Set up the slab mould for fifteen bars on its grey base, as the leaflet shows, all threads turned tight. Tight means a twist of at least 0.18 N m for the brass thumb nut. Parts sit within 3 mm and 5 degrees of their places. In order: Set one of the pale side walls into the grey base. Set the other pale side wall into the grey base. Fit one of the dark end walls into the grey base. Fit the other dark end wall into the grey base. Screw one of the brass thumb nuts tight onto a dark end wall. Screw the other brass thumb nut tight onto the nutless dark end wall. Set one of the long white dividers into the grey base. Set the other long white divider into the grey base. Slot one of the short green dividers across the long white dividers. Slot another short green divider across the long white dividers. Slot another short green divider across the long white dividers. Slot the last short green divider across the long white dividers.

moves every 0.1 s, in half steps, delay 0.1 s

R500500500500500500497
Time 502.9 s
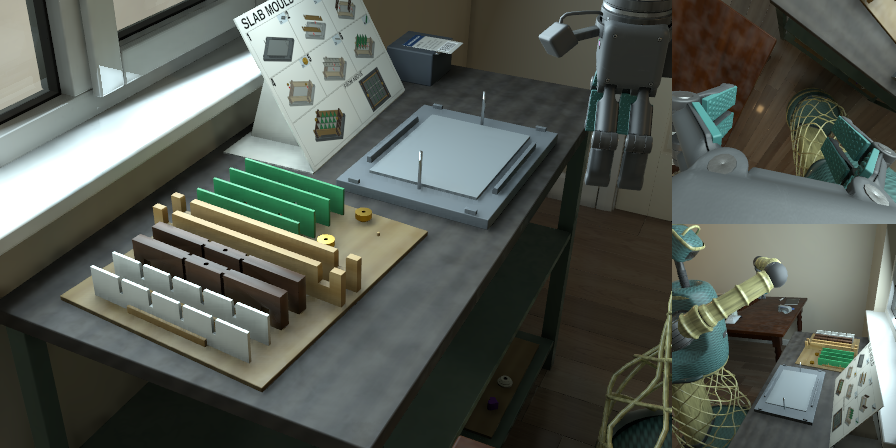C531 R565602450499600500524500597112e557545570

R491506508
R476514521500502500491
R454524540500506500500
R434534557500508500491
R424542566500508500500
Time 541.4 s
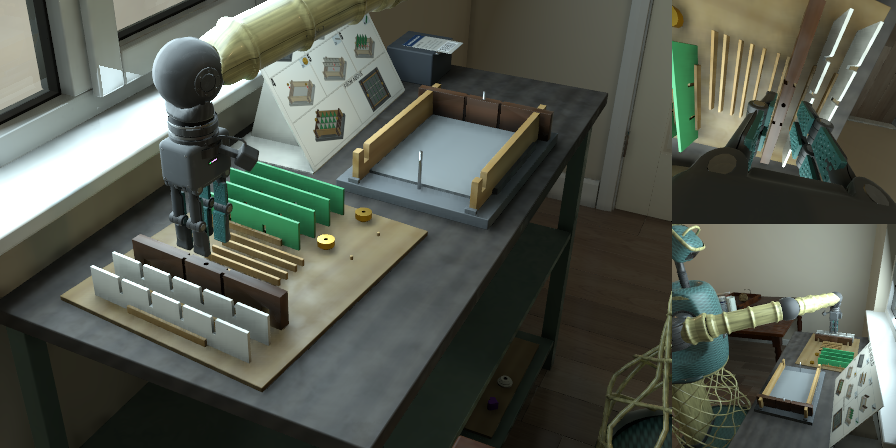C531 R451660508499600501446500416030e546585580

hold
R500504500
R501518498
R501538498
R501554498498502499500
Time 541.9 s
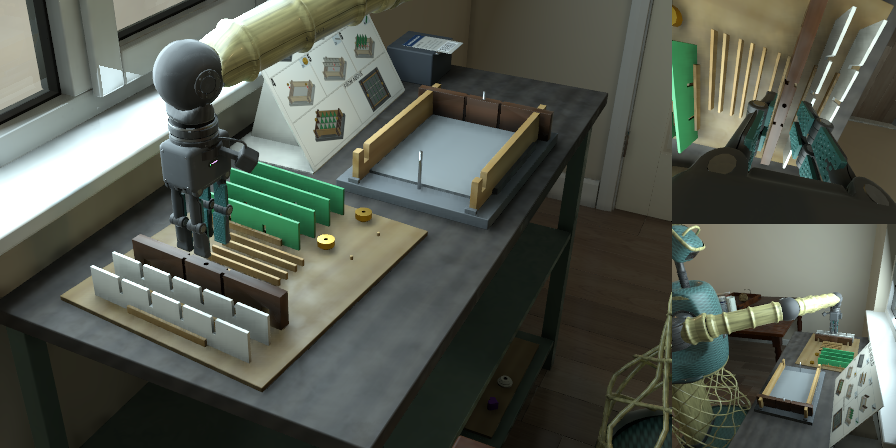C531 R451661508499600501446500416030e546586580

R501560498
R502548501
R502534501
R500514500
hold
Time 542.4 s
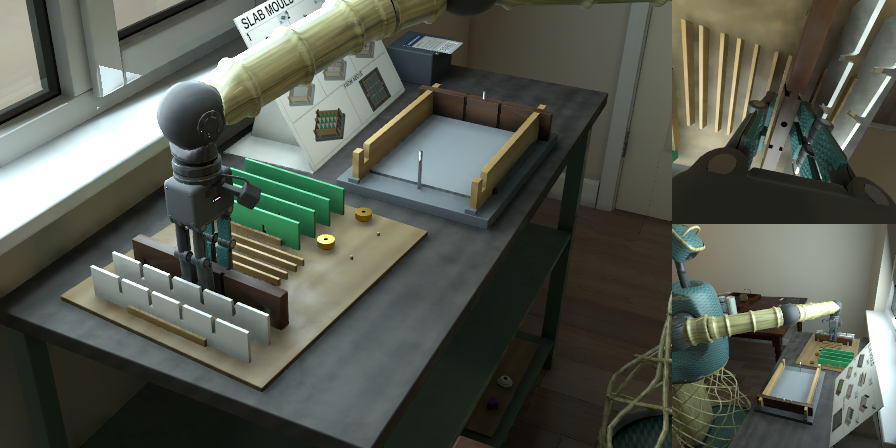C531 R451675508500600500445500416030e545594579

R500500500
R500500500500500500479
hold
hold
hold
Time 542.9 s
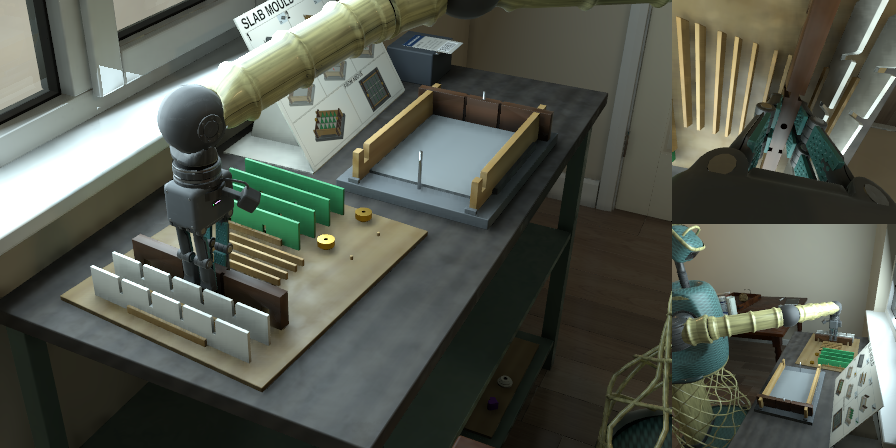C531 R451675508500600500445500416018e545594579

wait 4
R501498498
hold
hold
hold
R502476501
R502450501
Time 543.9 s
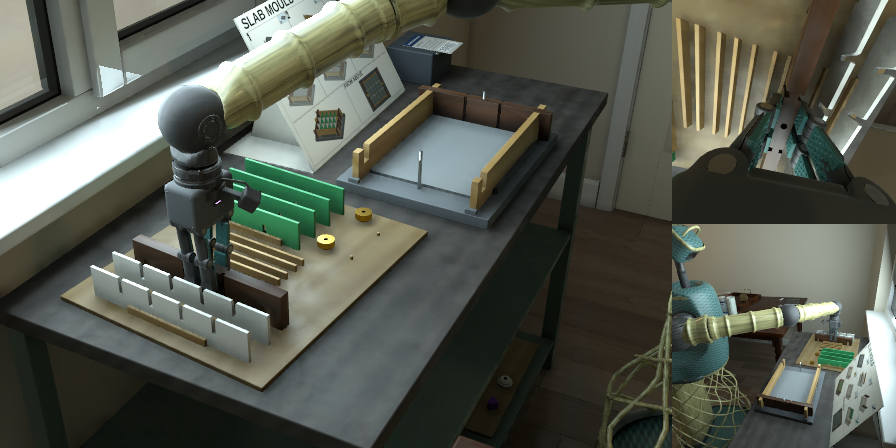C531 R451675507500600500445500416018e545594579

R502416501
R507398504
R530406526500498500500
R557426553
R579458577
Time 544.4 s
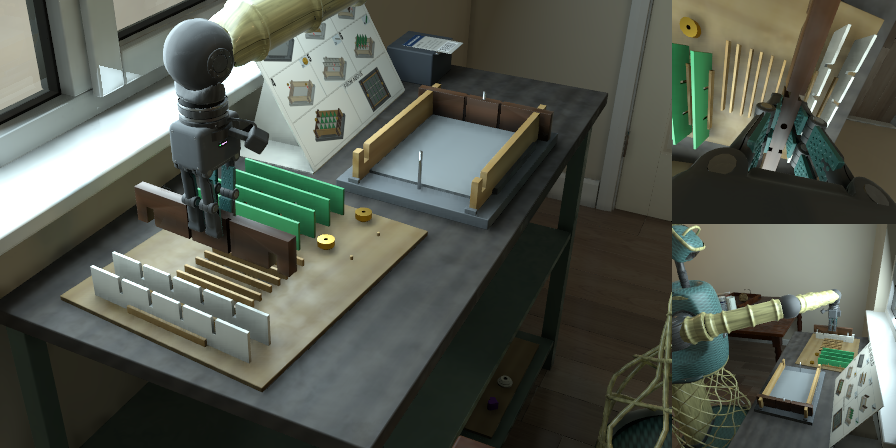C531 R454655510499600501446500416018e546580587

R591486585500498497500
R595500586
R595500586500498497500
R597500587500498497500
R597500587500498497500
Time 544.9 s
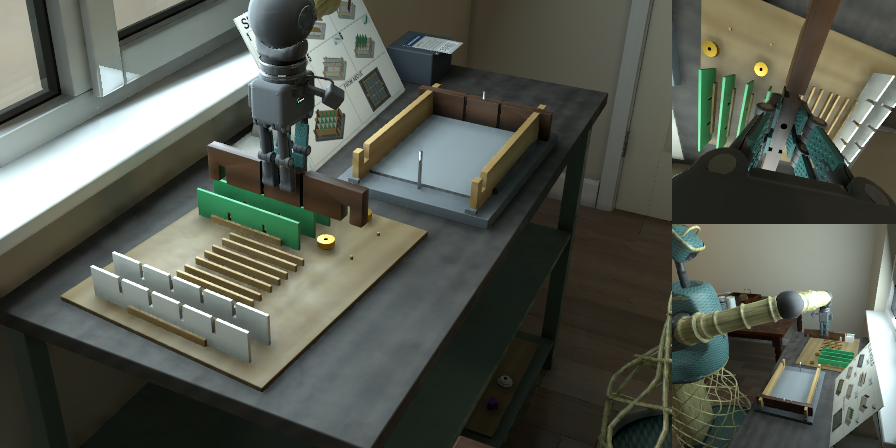C531 R480649534498600500448499415018e552565623

R595500586500498497500e547482610
R597500587500498497500
R597502587501498496500
R595500586
R594500584500498497500
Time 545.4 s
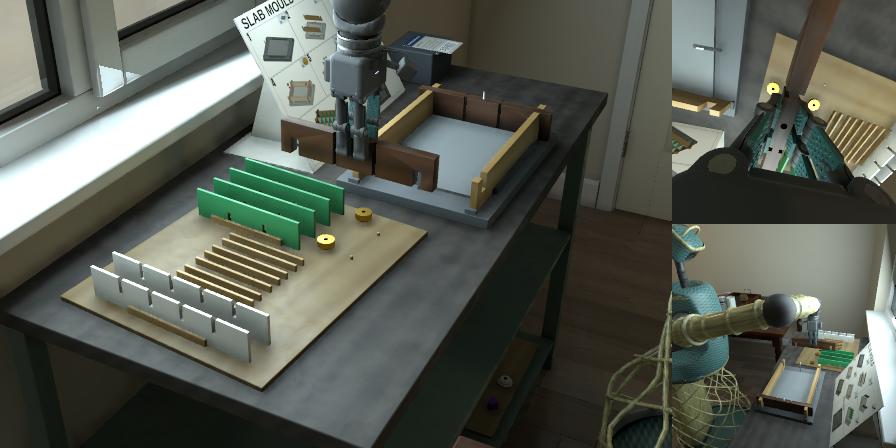C531 R504649555499600500449499414018e566559653

R594500584e570498596
R589502580500498497500
R575504569
R550508543
R525512520
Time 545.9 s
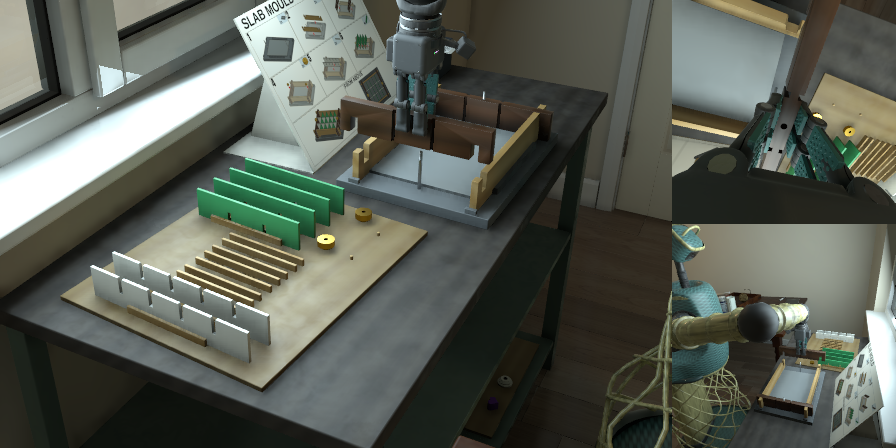C531 R529650578499600499450499413018e585557677

R509514508
R505508504
hold
hold
hold
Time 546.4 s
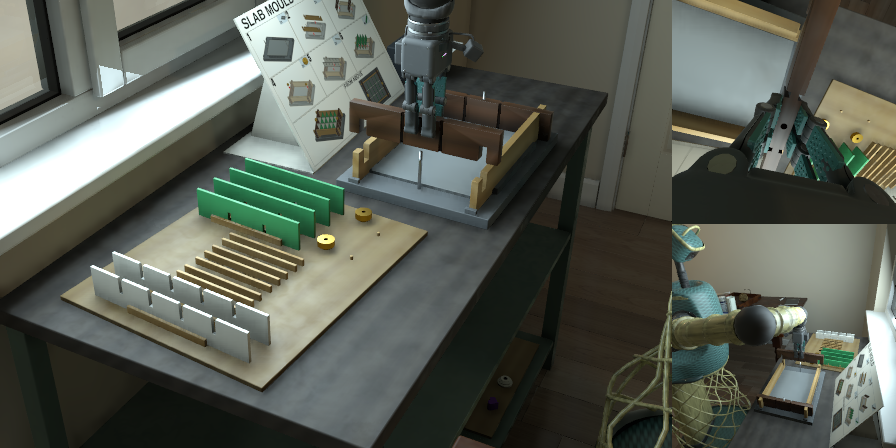C531 R531652580500600500450500413018e588558680

R498500499
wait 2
R500500500502498501500
R500504500
R498508499
R498510499
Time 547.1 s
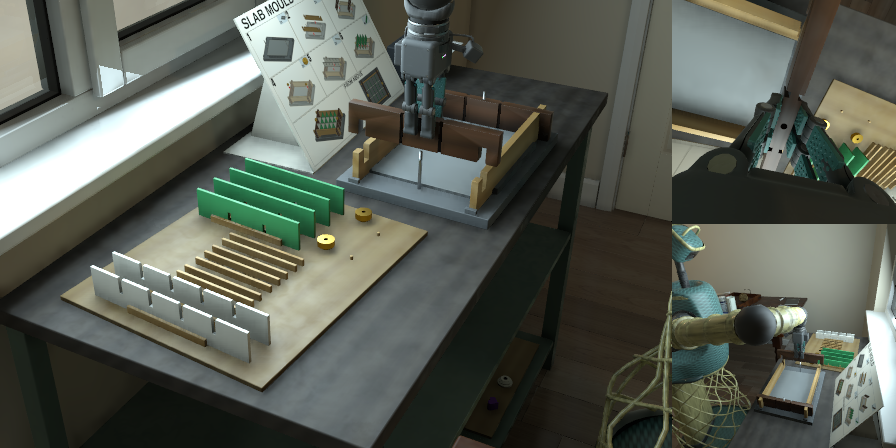C531 R531653580500600500451500413018e587558680

R500510500
R500510500
R500510500
R501510498
R501510498
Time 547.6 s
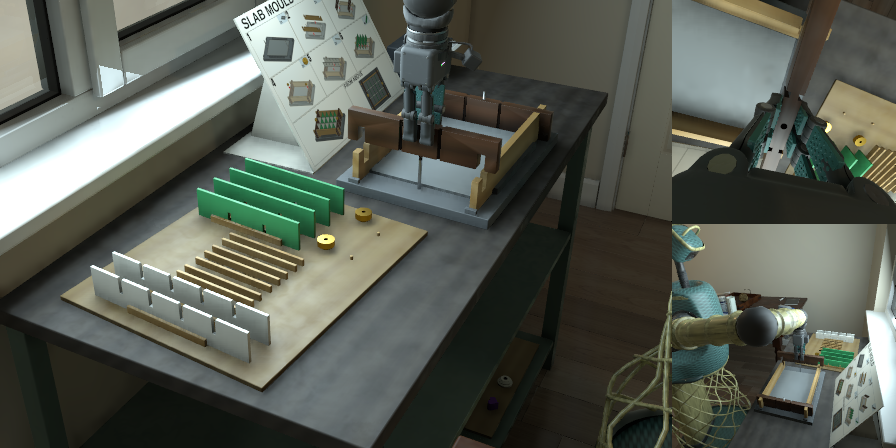C531 R531656580500600500451500413018e586559679

R500510500
R500510500
R500510500
R501510498
R501510498
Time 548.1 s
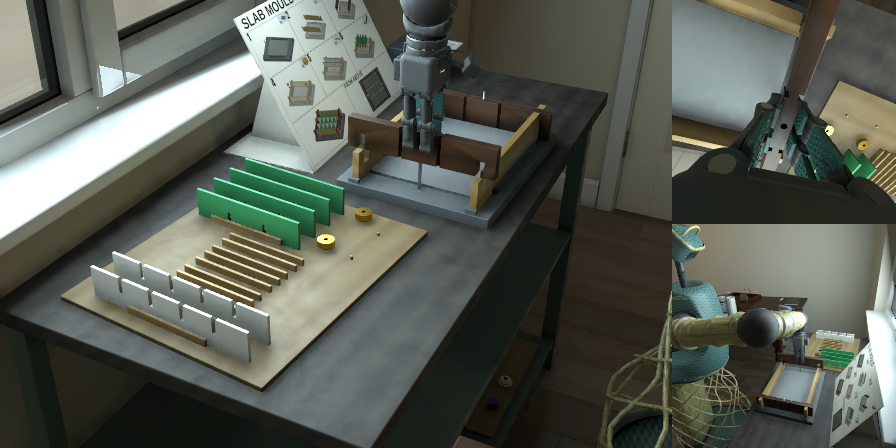C531 R531659580500600500451500413018e586560679

R500510500
R500508500
R500508500
R500510500
R498510499
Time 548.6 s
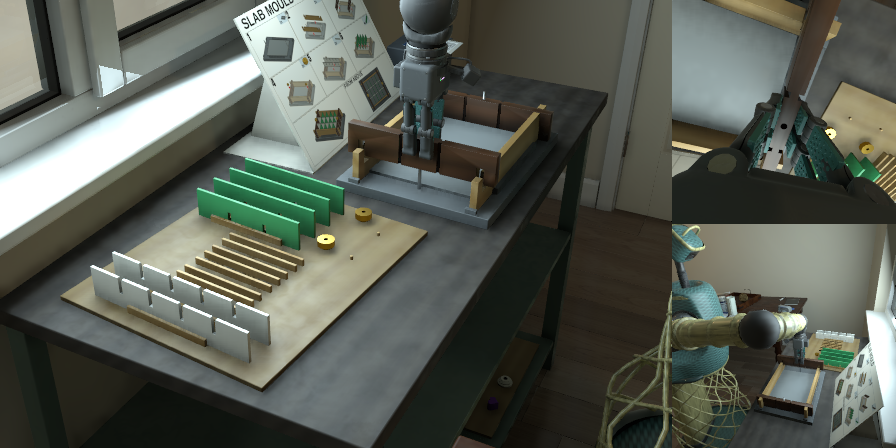C531 R531662580500600500451500413018e585562679

R500510497
R501510498
R500510500
R500510500
R500510500e499512504
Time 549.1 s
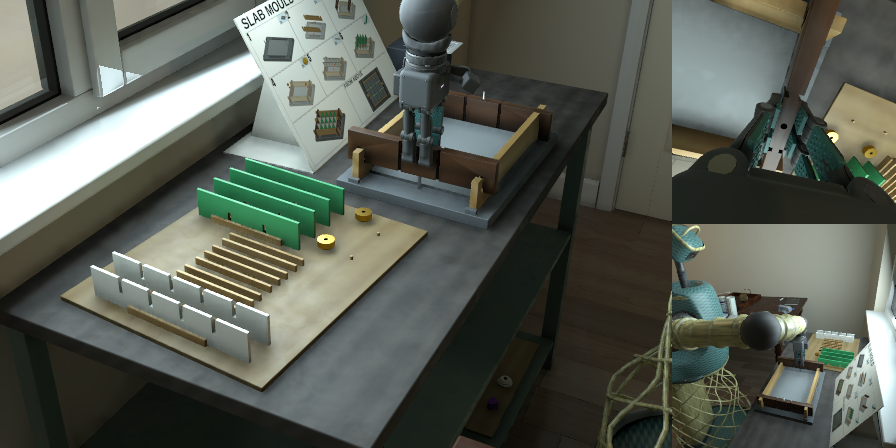C531 R531665580500600500451500413018e584563679

R500510500
R500510500
R501508498
R501510498
R500510500
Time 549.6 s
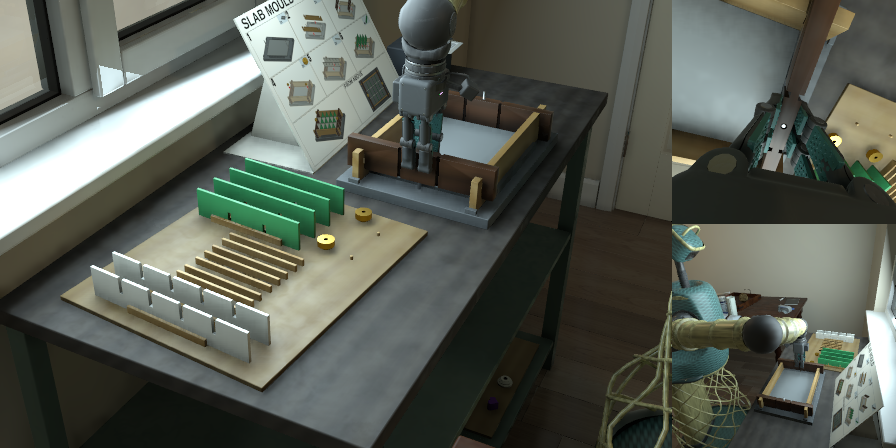C531 R531668580500600500451500413018e583566679

R500510500
R501510498
R501510498
R500510500
R500508500
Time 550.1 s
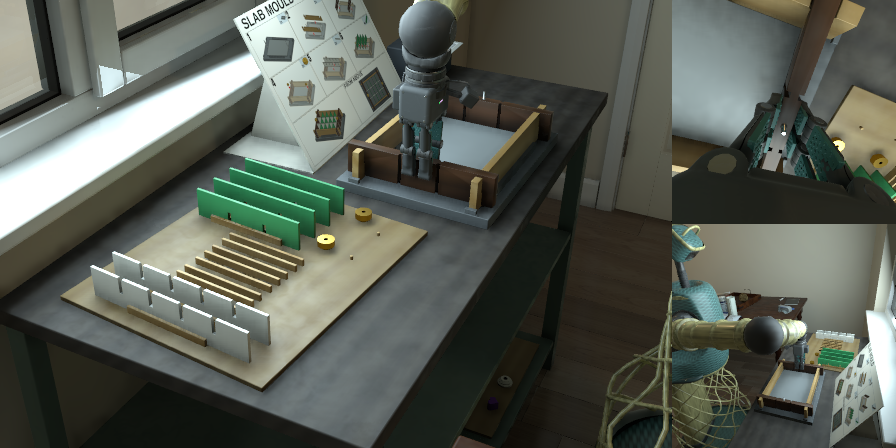C531 R531671580500600500451500413018e582567678

R501504498
R501498498
hold
hold
hold
hold
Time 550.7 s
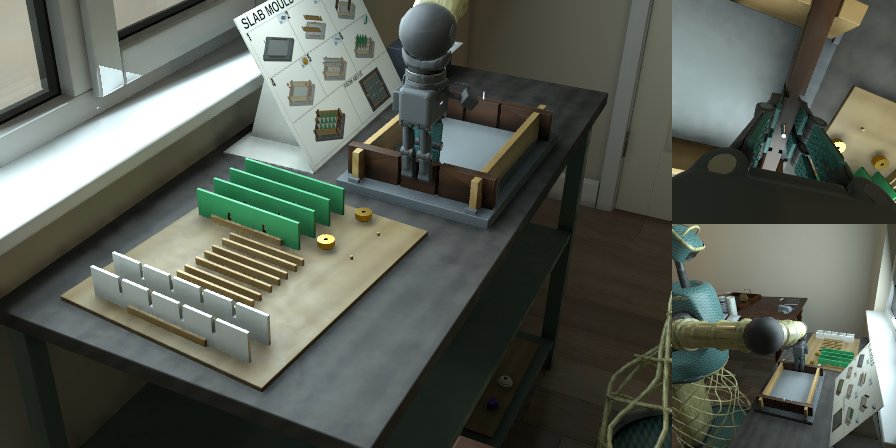C531 R531672580500600500451500413018e582567678

hold
R500500500500500500512
hold
hold
hold
R500488500
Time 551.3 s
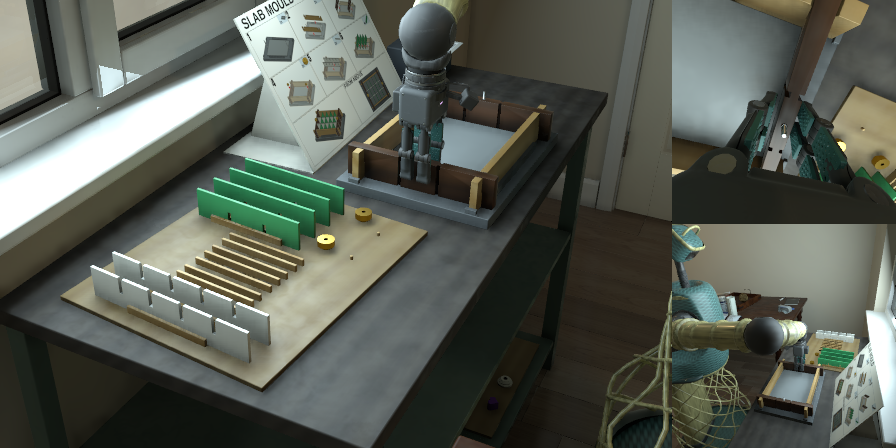C531 R531672580500600500451500413030e582567678

R500466500
R498440496500492500500
R494420495500478500500
R491424492500460500503
R486448488500442500500e501486496
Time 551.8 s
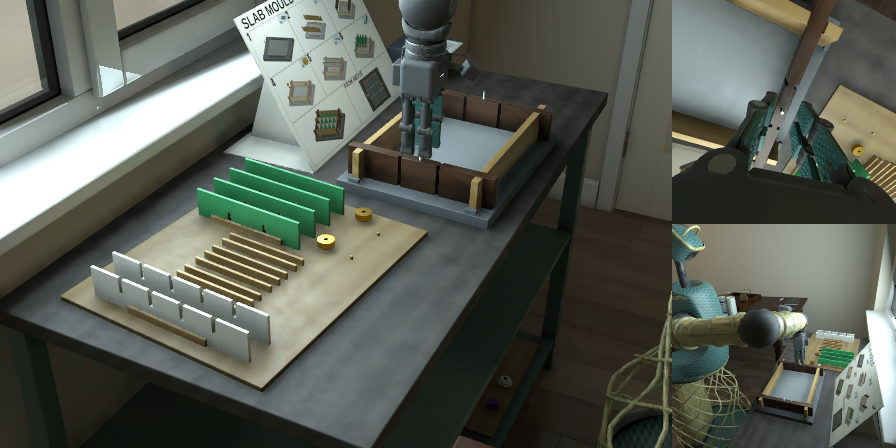C531 R530658579499600500462500408030e585561679

R485474487500430500500e492506493
R482490487500428500500e488512492
R482498487500428500504
R483500486500426500500
R485502484500426500500
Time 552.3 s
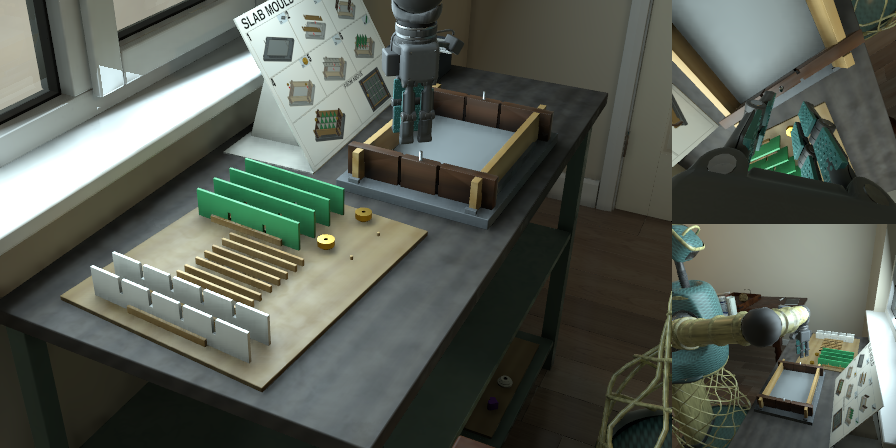C531 R526652576500600500520500402034e583561677

R483502486500428500500
R482502487500428500500
R485502487499428502500e487520491
R483502486499428502503e487520491
R483502486500428500500e487516491
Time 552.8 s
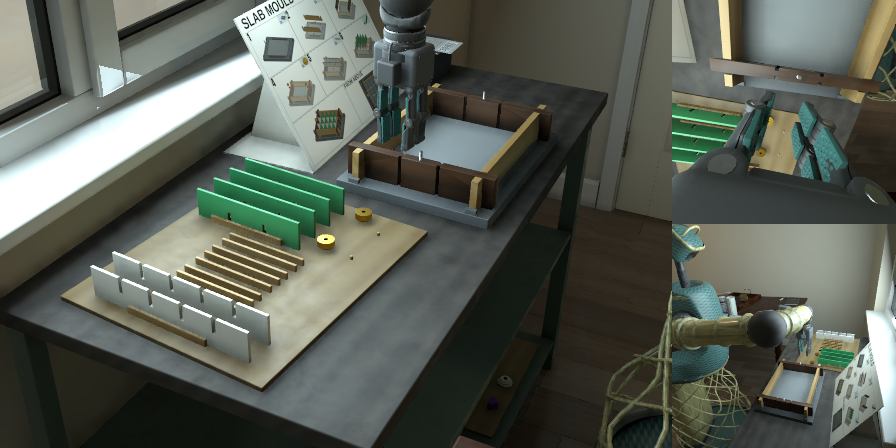C531 R521653572500600500582500443034e579564674

R483502486500428500503
R483502486499428502500
R482502484499428502500
R480502483500426500500
R479502482500428500500
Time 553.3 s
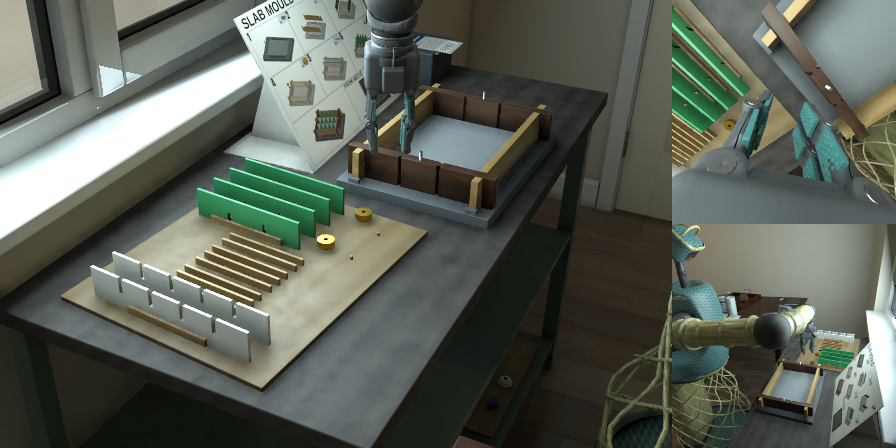C531 R516654568500600500600500509038e575568670

R477504480499430502500
R476516479500436503503e480522480
R470532476502444501500e476530476
R473540476500458500500
R479534482500480500500
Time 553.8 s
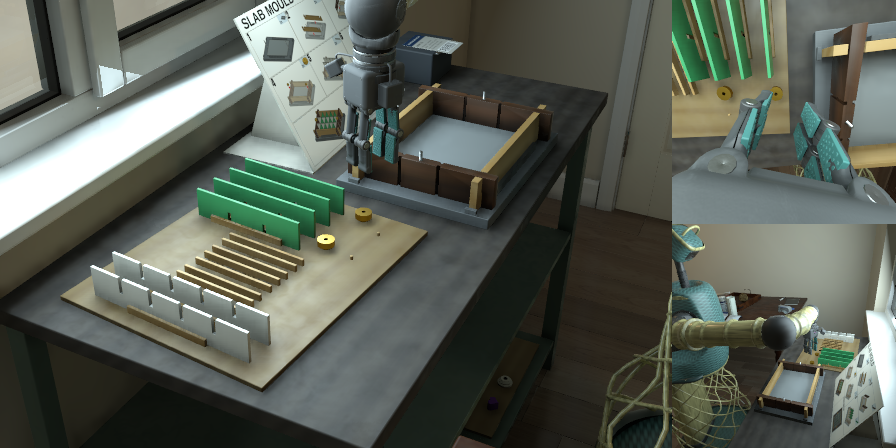C531 R509659562500600500577500564041e570573664

R488522489499494502500
R495508496
hold
R500500500
hold
R501508498
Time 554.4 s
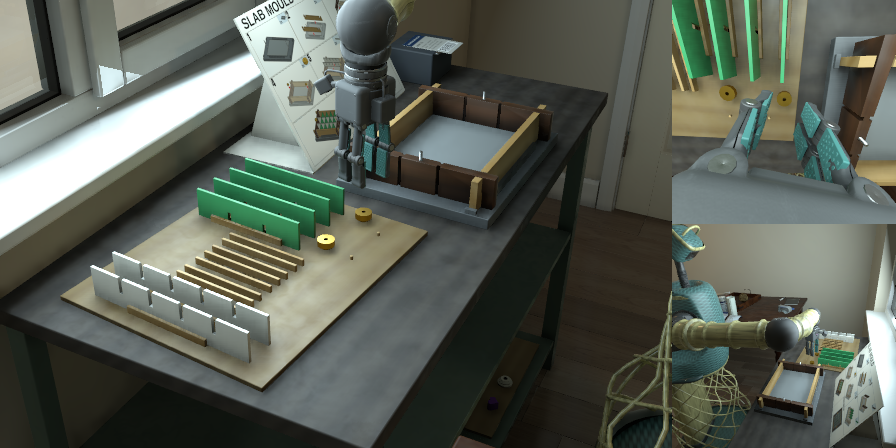C531 R507663560499600499573501568041e567577661

R501522498503502500500
R500538500
R500548500
R500552500
R500552500
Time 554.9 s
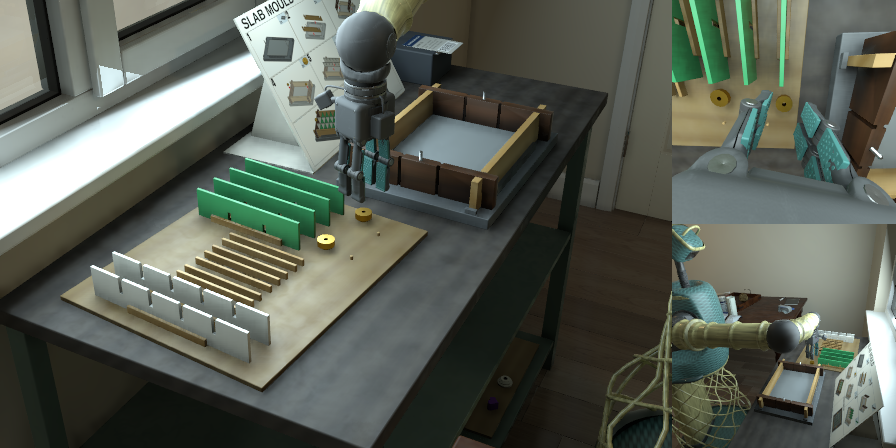C531 R507670560500600501574500568041e566580660

R500544500
R500530500
R500516500e500518503
Re498510499
hold
